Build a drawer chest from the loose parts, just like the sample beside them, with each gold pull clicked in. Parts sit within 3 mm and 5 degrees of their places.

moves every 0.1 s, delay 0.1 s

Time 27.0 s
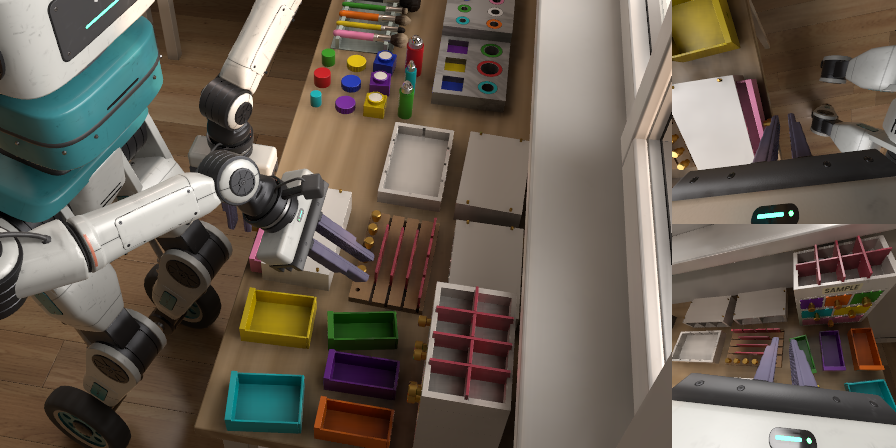C550 R513738431565576507475529408021e408679383 L464768475500600500402500520016e493653526

L513500498
L508500498
hold
L502500499
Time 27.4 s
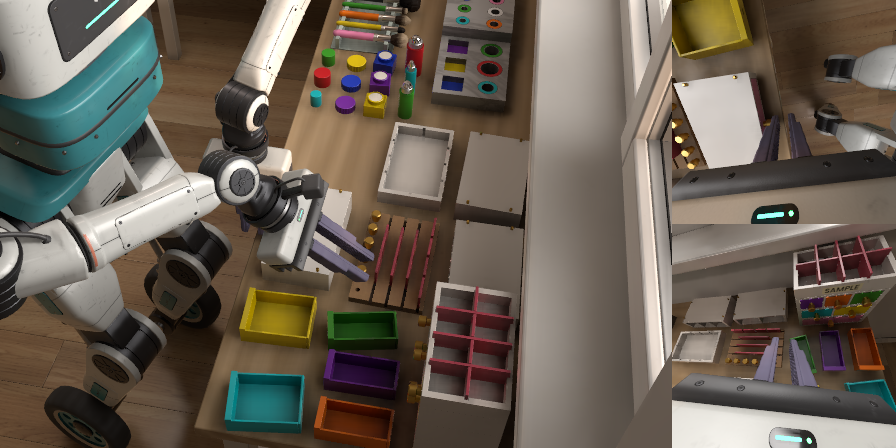C550 R513738431565576507475529408021e408679383 L468768474500600500402500520016e494654527

hold
hold
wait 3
R504502503499499500500 L497499501
R509506507498499500500 L494499502
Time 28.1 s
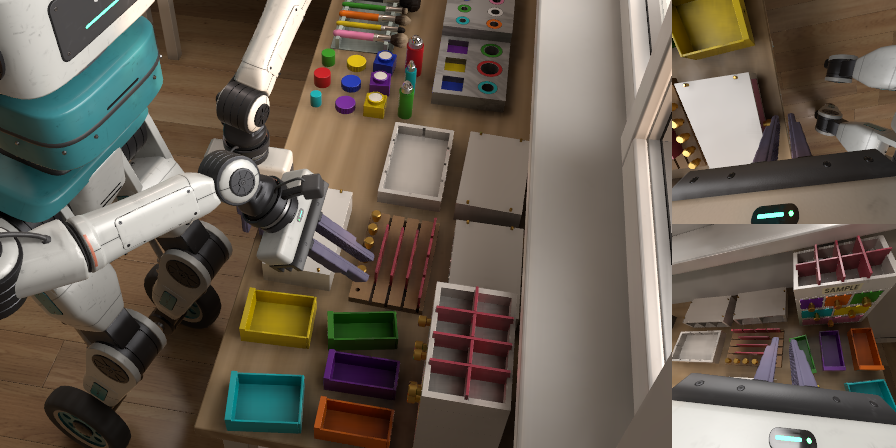C550 R513738431565576507475529408021e409679383 L468768474500600500402500520016e494654527

R519513516494498502500 L489498502
R529520524491497503500 L486497504
R538526531489496504500e552504541 L492495508
R542528533488496505500 L501491514500500500507
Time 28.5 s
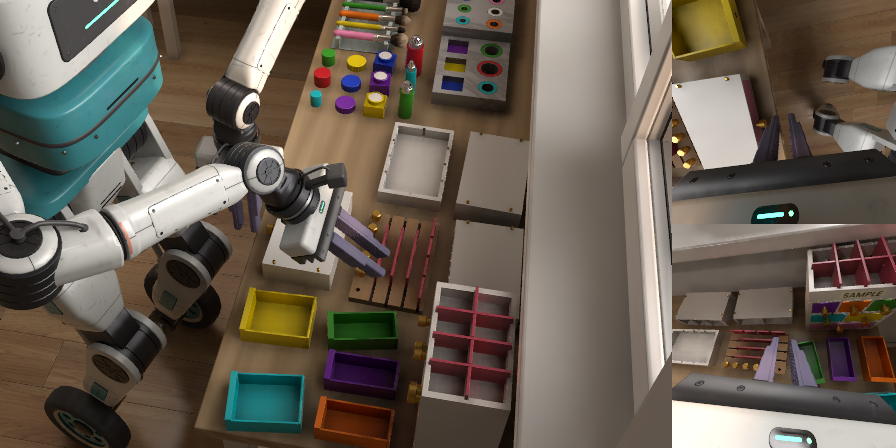C550 R523745439562578502478519404021e425682395 L463767476500600500402500520016e493652527

R540525532488496504500 L513483528
R533522528490497504500 L523477540e510476546
R523514519493498502500 L530474546500501500500e511480560
R512507510496499501500 L534475547e512494573
